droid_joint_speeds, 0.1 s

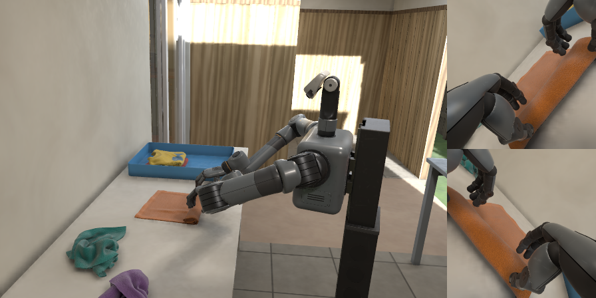R joints 56 77 -89 112 -6 -23 89, 595 -170 859, 33 8 -94, 82 48 32, 37, tips 17 20 123, 26 74 125, 6 74 125, -15 74 121. L joints 64 40 -92 113 6 -83 101, 550 -4 856, 32 9 -94, -95 4 -31, 37, tips 16 -20 124, 26 -73 125, 6 -73 125, -15 -74 121. Torso joints 622. Base. Camera -96 1387 1605, 34 -89 -30, -93 -37 3

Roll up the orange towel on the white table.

[-0.88, -0.21, 0.73, -0.25, -1.12, 0.07, 0.54, 0.61, 0.000, 0.000, 0.000, 0.000, 0.000, 0.000, 0.000, 0.000, 0.000, 0.000, 0.000, 0.000, -0.05, -0.18, -0.29, -0.21, -0.47, -0.14, 0.23, 0.61, 0.000, 0.000, 0.000, 0.000, 0.000, 0.000, 0.000, 0.000, 0.000, 0.000, 0.000, 0.000, 0.002, 0.000, 0.000, 0.00]
